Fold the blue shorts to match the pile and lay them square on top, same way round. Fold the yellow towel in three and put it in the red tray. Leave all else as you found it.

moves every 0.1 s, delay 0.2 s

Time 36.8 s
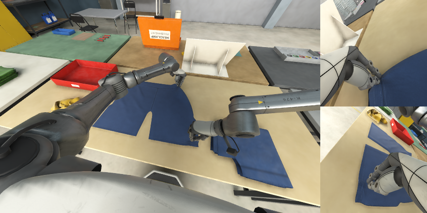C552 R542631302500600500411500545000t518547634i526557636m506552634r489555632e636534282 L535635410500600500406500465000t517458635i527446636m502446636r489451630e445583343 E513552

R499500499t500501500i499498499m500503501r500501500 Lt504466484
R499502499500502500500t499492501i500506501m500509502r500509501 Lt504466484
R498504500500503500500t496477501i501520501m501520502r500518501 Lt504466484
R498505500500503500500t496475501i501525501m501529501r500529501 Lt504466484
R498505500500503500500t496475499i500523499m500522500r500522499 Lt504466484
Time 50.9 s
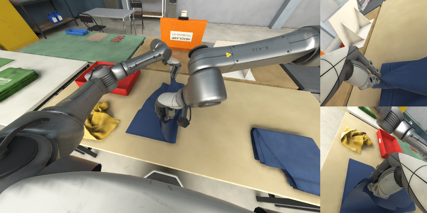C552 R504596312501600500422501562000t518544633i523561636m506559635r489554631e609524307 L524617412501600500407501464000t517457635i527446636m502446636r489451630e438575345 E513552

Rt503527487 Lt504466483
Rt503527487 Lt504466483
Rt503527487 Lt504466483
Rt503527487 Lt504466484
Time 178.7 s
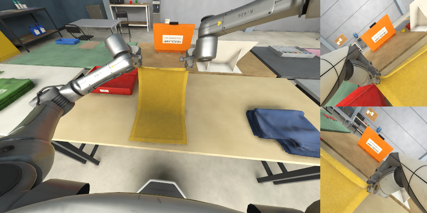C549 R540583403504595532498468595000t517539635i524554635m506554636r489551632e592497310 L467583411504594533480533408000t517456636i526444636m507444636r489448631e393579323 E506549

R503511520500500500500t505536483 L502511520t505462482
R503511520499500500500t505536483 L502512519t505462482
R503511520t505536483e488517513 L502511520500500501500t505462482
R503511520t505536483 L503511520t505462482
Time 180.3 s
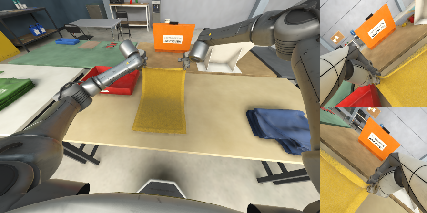C549 R543597428503596529498471596000t517539635i524554635m506554636r489551632e583517322 L469597436503595530480530407000t517456636i526444636m507444636r489448631e408580331 E506549

Rt505536483 Lt505462482
Rt505536483 Lt505462482
Rt505536483 Lt505462482
Rt505536483 Lt505462482
Rt505536483 Lt505462482
Rt505536483 Lt505462482
Rt505536483 Lt505462482
Rt505536483 Lt505462482
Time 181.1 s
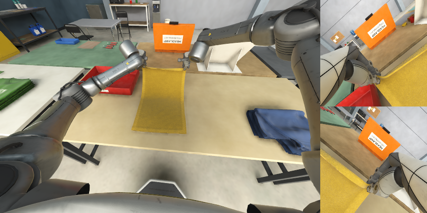C549 R543598428503596529498471596000t517539635i524554635m506554636r489551632e583517322 L469598436503595530480530407000t517456636i526444636m507444636r489448631e408580330 E506549

Rt505536483 Lt505462482
R500499495t505536483 L500499495t505462482
R500499488501501500500t505536483 L500500487501499500500t505462482
R500500482502501499500t505536483 L499500480502499500500t505462482
R499501478503501499500t505536483 L499501477502500500500t505462482
R499502479t505536483 L499502478502500500500t505462482e488507492
R500504480502501500500t505536483 L499503479502500500500t505462482
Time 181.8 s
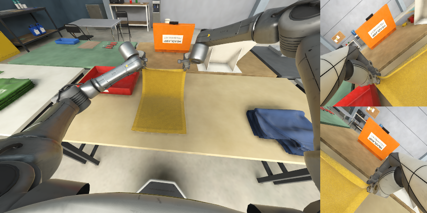C549 R543598425503595531498469595000t517539635i524554635m506554636r489551632e583514321 L469598432503595531481531407000t517456636i526444636m507444636r489448631e405582328 E506549

R500505481502502500500t505536483 L499504480502500500500t505462482
R499505481503501499500t505536483 L499504481503500500500t505462482
R499506481503500499500t505536483 L498506480503500500500t505462482
R499508482504500499500t505536483 L498508480504500500500t505462482
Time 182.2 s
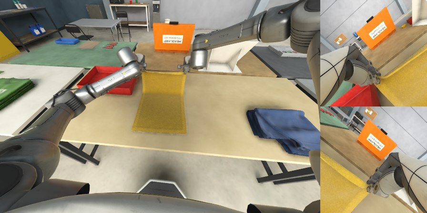C549 R542600416504594535500465594000t517539635i524554635m506554636r489551632e587511319 L468599423504594535481535408000t517456636i526444636m507444636r489448631e399587323 E506549

R499509483504500500500t505536483 L499509481504500500500t505462482
R499512483504500500500t505536483e503509503 L499511483504500500500t505462482
R499513483504500499500t505536483 L499513483504500500500t505462482
R498514483504500499500t505536483 L498514483504500500500t505462482
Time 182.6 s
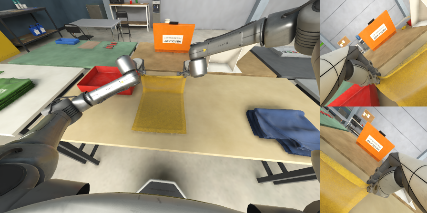C549 R541602411504592539499461592000t517539635i524554635m506554636r489551632e589513319 L468602417504592539481539410000t517456636i526444636m507444636r489448631e396591319 E506549

R499514484504500499500t505536483 L499515482504500499500t505462481
R499515484505500500500t505536483 L499514483504500499500t505462481
R499515484505500500500t505536483 L499515483504500500500t505462481
R499515483504500500500t505536483 L499515483504500500500t505461482
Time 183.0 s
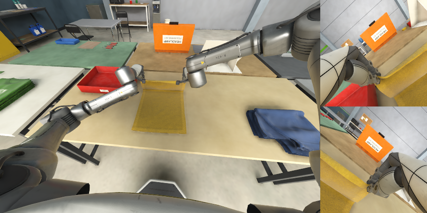C549 R541609404505589544499456590000t517539635i524554635m506554636r489551632e591517319 L467608410504589545482545412000t517456636i526444636m507444636r489448631e393599313 E506549

R499514483504500499500t505536483 L499515483505500500500t505461482
R498515483504500499500t505536483e488507507 L499514483505500500500t505461482e495514484
R496516482504500500500t505536483e450486512 L499513483505500500500t505461482
R497514483505500500500t505536483e414470513 L498513483505500499500t505461481
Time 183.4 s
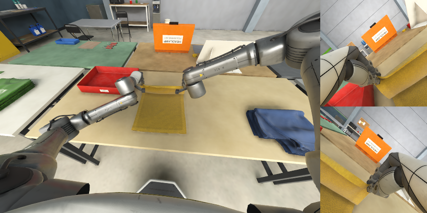C549 R540615398506586550499450587000t517540635i524554635m506554636r489551632e593523321 L467615404505586550482550415000t517457636i526444636m507444636r489448631e391606305 E506549

R499511485506501499500t505536483e406475509 L497514483504500499500t505461481
R500510485505501498500t505536483e424494505 L497513483505501499500t505461481
R501512484505501498500t505536483e445508504 L499513483505501500500t505461482
R501513484505501499500t505536483e460515504 L500513483505500500500t505461482
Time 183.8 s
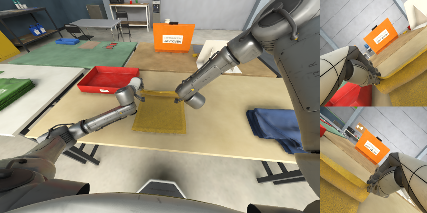C549 R539621392505583556499444583000t517540635i524554636m506554636r489551632e567514325 L466620397505583556482556419000t517457636i526444636m507444636r489448631e389612298 E506549

R500513484505501499500t505536483e470519504 L500513484505500500500t505461482
R499514484505501499500t505536483e477522504 L499514484505500499500t505461482
R499514483505500499500t505536483e483525504 L499514484505500499500t505462481
R500514483505500499500t505536483e484525503 L499514483505500500500t505462481
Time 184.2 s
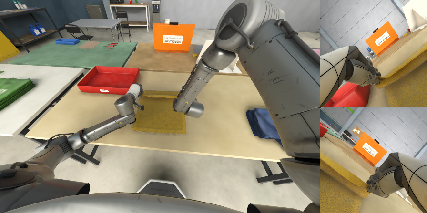C549 R539626386506579562498438579000t517540635i524554636m506554636r489551632e549519326 L465626391506578562482562423000t517456636i526444636m507444636r489448631e388618289 E506549

R500514484505500499500t505536483e487525503 L499514483505500500500t505462481
R499515484505501499500t505536483m500490494e489526503 L499514484505500500500t505461482
R499512486504501500500t505536483 L500512487504500499500t505461482
R500507492t505536483 L500507492t505461482
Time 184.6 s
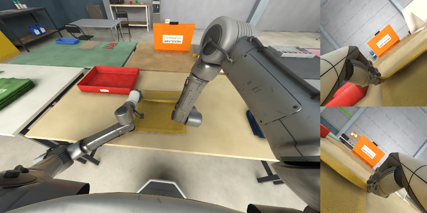C549 R538632380507574567497433574000t517540635i524554636m506554636r489551632e542527328 L465631385506574567483567428000t517457636i526444636m507444636r489448631e388624280 E506549

R501502497501500500500t505536483 L500501497501500500500t505461482
Rt505536483i495480490 Lt505461482
R501499499t505536483 Lt505462482
Rt505536483 L501499499t505462482
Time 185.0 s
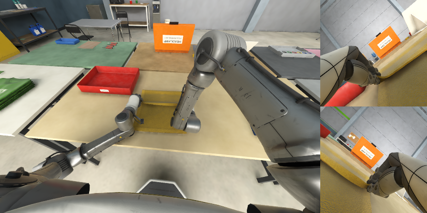C549 R538635377508571570498430572000t517540635i525554636m507554636r489551632e540533328 L464635382507571570483570430000t517456636i526444636m507444636r489448631e389627274 E506549

Rt504535483i494479490 Lt505462482
R501499500t504535483 L501498500t505462482
Rt504535483 L501498500t505462482
Rt504535484 Lt505462482
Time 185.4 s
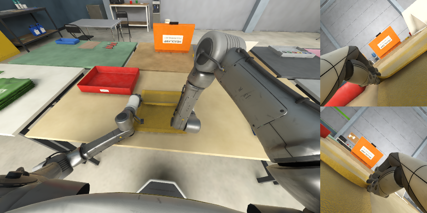C549 R538635377508571570498430572000t517540635i526554636m508555636r489551632e540533328 L464635382507571570483570430000t517456636i526444636m507444636r489448631e389627274 E506549

Rt504535484 Lt505462482
Rt504535483 Lt505462482
Rt504535484 L501499499t505462482
Rt503528488i496485493m498493496r500503500 Lt504470486i495516493m499507496r500497501
Rt501510495i499500498m499504498r500508500 Lt501490495i498502498m499497499r500489501
Rt499495499i499507499m499511499r500513500 Lt498509498i499495498m500488499r500484500
Rt498491500i498515500m500512500r500515500 Lt498512499i499487500m500487500r500487500
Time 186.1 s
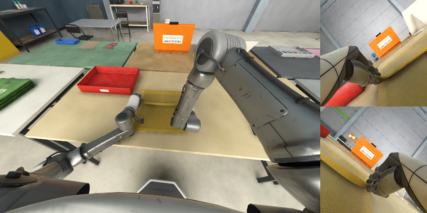C549 R538635377508571570498430572000t517541635i527555636m506556636r489554631e540533328 L465635382507571570483570430000t517456636i526442637m507443635r489445632e389627274 E506549

Rt498488500i499514499m500513500 Lt498514499i499485499m500488500r500492499
R501499499t499492500i499510500m500506500r500507500 Li500490500m500495501r500496500
Rt500498500i500502500m500502500 Lt500502500i500498499m500499500
Li500502500
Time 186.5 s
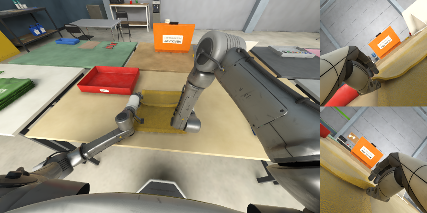C549 R538635377508571570498430572024t515531634i525571635m506571635r489569631e540533328 L465635382507571570483570430024t515469634i525428635m506429635r489432631e389627274 E506549

Lm500501500r500499500
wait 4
R501499490499499501500 L500498490498500500500
R500498482497499501500 L499498482496500501500
R499497478495500501500e506492500 L499497478495501501500
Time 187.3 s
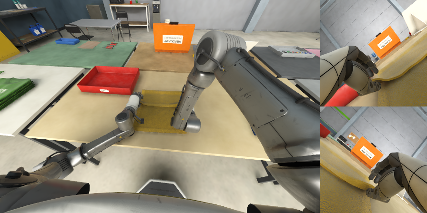C549 R538635377508571570498430572022t515531634i525570635m506570635r489570631e540533328 L465635382507571570483570430022t515468634i525430635m507430635r489430631e389627274 E506549

R499496480494500501500e514488501 L499495480494501501500
R499493482492500501500e520483500 L500492482492500501500
R500490483490500501500e522478498 L501490483491500501500
R499485484490499501500e519471496 L501485484490500501500
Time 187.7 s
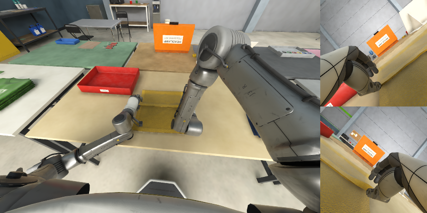C549 R538634369507576564498436577022t515531634i525570635m506570635r489570631e545528329 L464634374507577564482564425022t515468634i525430635m507430635r489430631e385625273 E506549

R499484485490499501500e513470494 L500484485490500501500
R499488490e505479495 L500489489493500501500
R500495495497500501500 L501495495
hold
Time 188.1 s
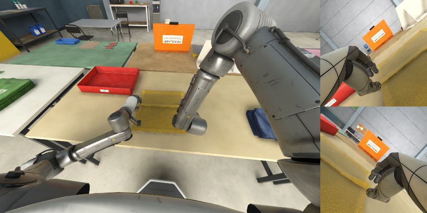C549 R537629362505585553498447585022t515531634i525570635m506570635r489570631e550518326 L463630367506585553481553417022t515468634i525430635m507430635r489430631e381620276 E506549

hold
hold
hold
B496500500
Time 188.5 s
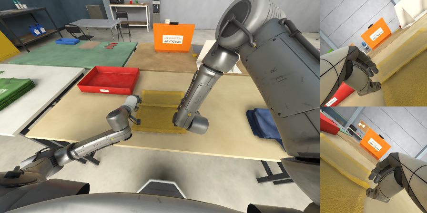C549 R537629362505585552499448586022t515531634i525570635m506570635r489570631e550517326 L464629367506585552481552416022t515468634i525430635m507430635r489430631e382620277 E506549

B485500500
B474500500
B473500499
B483500499
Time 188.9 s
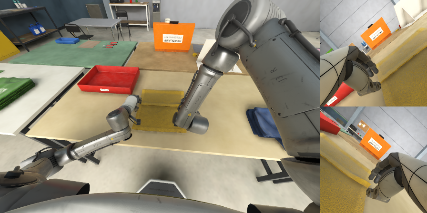C549 R536629361505586552499448586022t515532634i525570635m506570635r489570631e550517324 L463629366505586551481551416022t515468634i525430635m507430635r489430631e381620275 E506549

hold
hold
hold
hold
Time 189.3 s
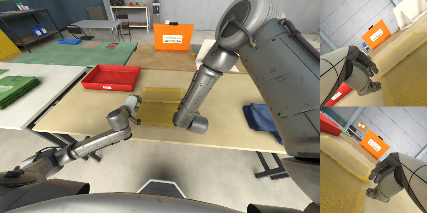C549 R537629363505585552499448585022t515532634i525570635m506570635r489570631e550517327 L464629367506585552481552417022t515468634i525430635m507430635r489430631e382620278 E506549

R500496494501500500500
hold
hold
hold
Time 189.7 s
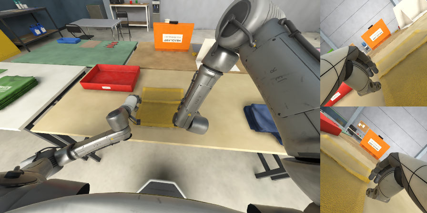C549 R536629362505585552499448585022t515531634i525570635m506570635r489570631e550517327 L464629367506585552481552417022t515468634i525430635m507430635r489430631e382620277 E506549

hold
hold
R499496486494501501500t500497500i500503500m500503500r500503500 L500496486494498500500t500503500i500497500m500497500r500497500
R498494474487502502500t499494500i500507500m500506500r500506500 L500494474487497500500t499506500i500494500m500493500r500493500
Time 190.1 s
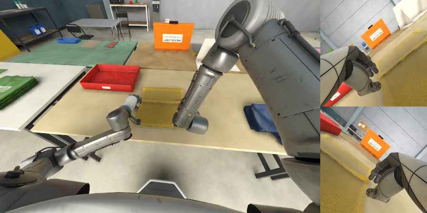C549 R536629362505585552499448585022t515531634i525570635m506570635r489570631e550517326 L464629367506585552481552417022t515468634i525430635m507430635r489430631e382620277 E506549

R498493468484503503500t499492500i500509500m500508500r500508500 L500493468484497500500t499508500i500492500m500491500r500491500
R498496469484503503500m500506500e518478493 L500496468483496501500r500494500
R498500470483502502500i500503500e525485494 L500500470483496501500
R498504471483501502500e531491496 L501503470483497501500e505498511
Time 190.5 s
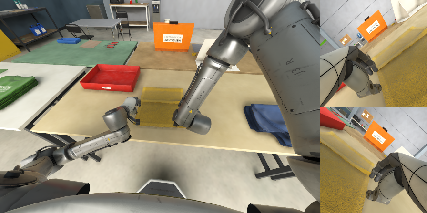C549 R535627350503594535503465594037t514524634i525578635m507577635r489578631e554508324 L463628355504594534486535407037t514476634i525423635m507422635r489421631e382620279 E506549

R499508471483501502500t500499500e531498498 L500507470483497502500t500501500
R499511472484501502500 L499510471484497502500e510508501
R499508482489501502500 L500508481489498501500e511510497
Le507506499
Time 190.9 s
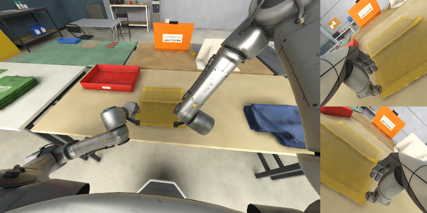C549 R534630339502599515505485599039t514523634i525579635m507578635r489579631e562506322 L462630344501599515489515402039t514477634i525422635m507421635r489421631e383619281 E506549

hold
R501500499 L501499499
R501501499 L501500499
R501507499 L501506499
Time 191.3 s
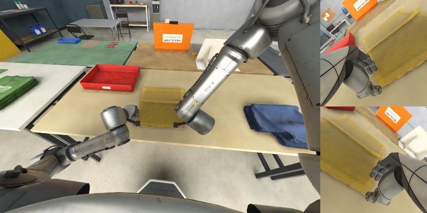C549 R534632336501600508506492599039t514523634i525579635m507578635r489579631e565506322 L462632340501600508490508401039t514477634i525422635m507421635r489421631e386622280 E506549

R500514499 L500513499
R499518499 L500517500
R499517500 L500516500
R500510500 L500510499
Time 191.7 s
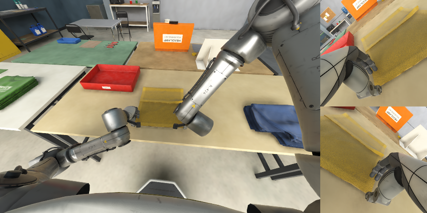C549 R534636336501600508506492599039t514523634i525579635m507578635r489579631e564510324 L462636340501600508490508401039t514477634i525422635m507421635r489421631e386623279 E506549

hold
hold
hold
R500500499
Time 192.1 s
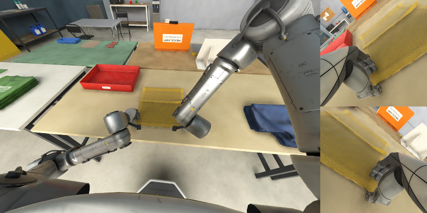C549 R533639336501600508506492599040t514523634i525579635m507578635r489579631e564515326 L462639340501600508490508401039t514477634i525422635m507421635r489421631e385624275 E506549

L501501500
R501501499 L501502500
L501503499
R501501499 L501502499
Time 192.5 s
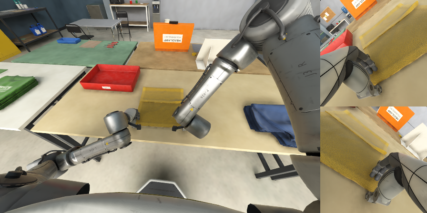C549 R533640336501600508506492599040t514523634i525579635m507578635r489579631e564515326 L462640341501600508490508401039t514477634i525422635m507421635r489421631e385624275 E506549

L501503499
hold
R501501500 L501502499
R501502500
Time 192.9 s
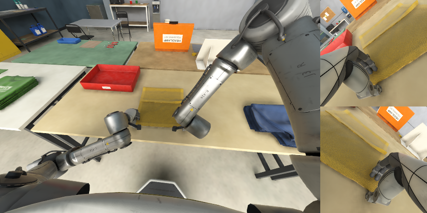C549 R533640336501600508506492599039t514523634i525579635m507578635r489579631e564516326 L462640341501600508490508401039t514477634i525422635m507421635r489421631e385624275 E506549

hold
Lt500501500
hold
Lt500502500
L501502499500500500500t500502501
R501502499500500500500 L501501499499500501500
R501501500499500500500 L501501500498500501500
R501501500498500500500t500499501 L501502500498500500500
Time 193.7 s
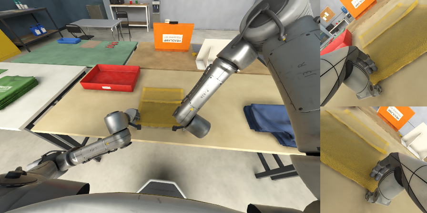C549 R533640336500600507506493600040t514523634i525579635m507578635r489579631e564515326 L462640341501600508490508401039t514477634i525422635m507421635r489421631e385624275 E506549

R501501500498500500500 L501502499498500500500
hold
R501502499 L500502499
Lt500503500
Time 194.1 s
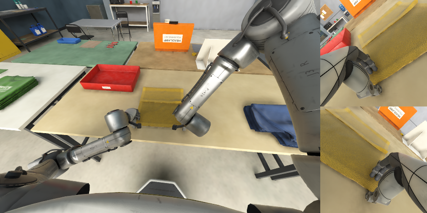C549 R533640336500600505506495600039t514523634i525579635m507578635r489579631e564514326 L462640341500600505490505401039t514477634i525422635m507421635r489421631e386624277 E506549

Rt500499500m500501501
L500503499i500499500
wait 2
R501502499499500500500i499500500 L501502499499500501500
R501502499498500500500 L501503499498500501500m500501500
R501502500497500500500m500502500 L500503499497500500500
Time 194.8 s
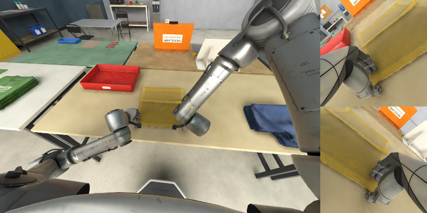C549 R533640337500600504506496600039t514523634i525579635m507578635r489579631e564514326 L462640341500600504490504401039t514477634i525421635m507421635r489421631e386624277 E506549

R501503499497500500500 L500503499497500500500
R501502499 L500503499497500501500
R501502499 Lt500499500
Lt500498500
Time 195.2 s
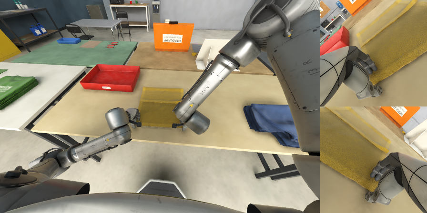C549 R533640337500600501506499600040t514522635i524579635m506579635r489579631e565513325 L462640341500600501490501401042t514479634i525421635m507421635r489421631e386624278 E506549

Ri501500500m500502501 Li501499501
Ri501500501
hold
Rm500502502
hold
Ri500501500 Lm499500501
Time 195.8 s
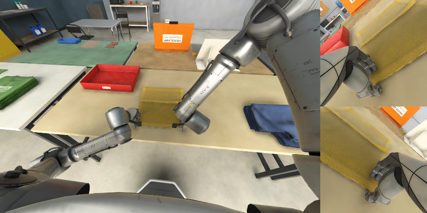C549 R533640337500600502506498600040t514522635i525578636m506578635r489579631e565513325 L462640341500600501490501401040t514477634i525422636m507421635r489421631e386623279 E506549

Rt501505500i500495500m500497500r500496500 L501504499499500500500t501496500i500504500m500503500r500504500
R501503500500500500500t501506500i500493500m500495500r500495500 L501504500501500500500t501494500i500506500m500505500r500505500
R501503501501500500500t501506500m500495500r500495500 L500503501m500505500r500505500
R501502500t501505500i500493499m500495500r500495500 L500503501t501495500i500506500m500505500r500505500
R501502500t501505500i500492499m500495500r500495500 Lt501496500i500506500m500505500r500505500
R501502501t501505500m500495500r500495500 L501503500t501496500i500506500m500505500r500505500
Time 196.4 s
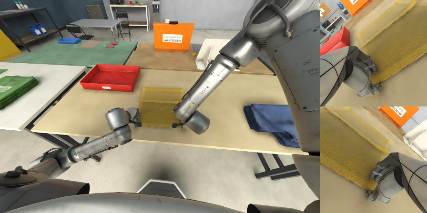C549 R533640338501600503506497600029t515528635i525573636m506574635r489574631e565513325 L462640342500600503490503401030t515472634i525426636m507426635r489426631e386624278 E506549

R501502501t501505500i500495500m500495500r500495500 L501503501t501496500i500506500m500505500r500505500
R501502501t501505500i500495500m500496500r500495500 L501503501t501496500i500506500m500505500r500505500
R501502501t501505500i500495500m500496500r500495500 L500503501t501496500i500506500m500505500r500505500
Rt501505500i500495500m500496501r500495500 L500503501t501495500i500506500m500505500r500505500
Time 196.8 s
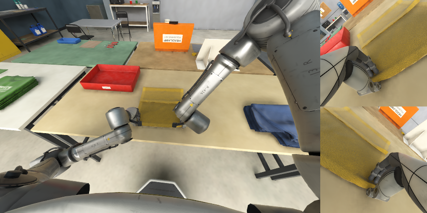C549 R534640338501600503506497600018t516533635i525567635m506568635r489568631e565513325 L462640343500600503490503401021t515468634i525431636m507431635r489432631e387624279 E506549

R500503500t501505500i500494500m500496501r500495500 L500503501t501495500i500507500m500505500r500505500
R500503501t501505500i500494500m500496501r500494500 L501503501t501495500i500507500m500505500r500505500
R501503501t501505500i500494500m500495500r500494500 L501504501t501495500m500505500r500505500
R501503501t501506500i500494500m500495500r500494500 L500504501t501494499i500500499m500505500r500505500
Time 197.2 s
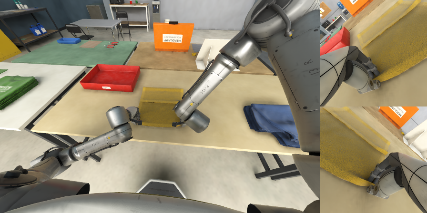C549 R534640339501600503506497600007t517539635i525562636m506563635r489562632e565513325 L462640344500600503490503401010t516464635i525438636m507436635r489438632e387623279 E506549

Rt501507499i500499499m500495500r500494500 Lt501497499m500505500r500506500
Rt501503499m500495500r500495500 L500504500m500506500r500506500
R500503499m500497499 Lm500506500
R501502499t502518494i498490497m500496498 Lt501487496i499505498m499503498r500501500
